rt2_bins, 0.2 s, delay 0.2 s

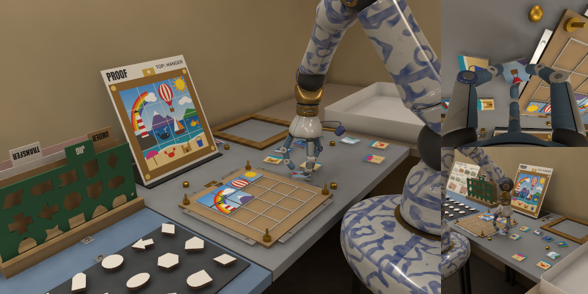R 423 -28 856, -1 9 -100, 11 99 9, 45, tips 0 -30 147, 26 15 147, -26 15 147. Base. Camera -178 769 1321, 71 -59 -37, -66 -75 -6

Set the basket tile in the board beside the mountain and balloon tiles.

0 129 127 128 129 128 128 155 128 124 129 132 131 129 123 131 128 128 128 128
